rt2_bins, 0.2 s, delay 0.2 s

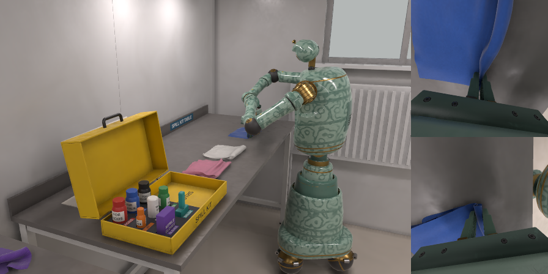R 407 -61 21, -36 1 -93, -93 4 36, 15. L 414 98 16, 4 0 -100, -100 3 -4, 5. Base. Camera -260 2138 667, 41 -86 -30, -90 -43 -1

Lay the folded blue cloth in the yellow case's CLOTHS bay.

0 128 128 128 128 128 128 238 128 128 128 128 128 128 251 128 128 128
